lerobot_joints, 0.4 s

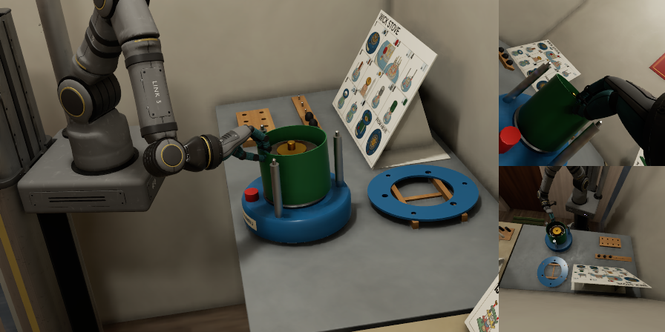R joints 21 29 -27 127 -84 -88 26, 427 -91 173, 52 40 -75, 57 49 66, 0, tips 12 35 104, 20 47 105, 6 45 106. Torso joints 566. Base. Camera 613 -1189 734, -17 87 -46, 99 14 -10
{"j1.pos": 21.0, "j2.pos": 28.9, "j3.pos": -26.7, "j4.pos": 127.2, "j5.pos": -84.5, "j6.pos": -88.1, "j7.pos": 26.0, "grip.pos": 0, "thumb_x.pos": 12.5, "thumb_y.pos": 35.4, "thumb_z.pos": 104.2, "index_x.pos": 20.4, "index_y.pos": 46.7, "index_z.pos": 104.8, "middle_x.pos": 6.2, "middle_y.pos": 45.0, "middle_z.pos": 105.6, "t1.pos": 565.9, "forward.pos": 0.0, "left.pos": 0.0, "turn_left.pos": 0.0}

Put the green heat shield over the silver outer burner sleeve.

{"j1.pos": 20.6, "j2.pos": 29.4, "j3.pos": -26.3, "j4.pos": 127.6, "j5.pos": -84.2, "j6.pos": -87.4, "j7.pos": 26.7, "grip.pos": 0, "thumb_x.pos": 15.2, "thumb_y.pos": 51.4, "thumb_z.pos": 97.9, "index_x.pos": 17.9, "index_y.pos": 37.9, "index_z.pos": 101.0, "middle_x.pos": 3.8, "middle_y.pos": 31.2, "middle_z.pos": 96.8, "t1.pos": 566.0, "forward.pos": 0.0, "left.pos": 0.0, "turn_left.pos": 0.0}
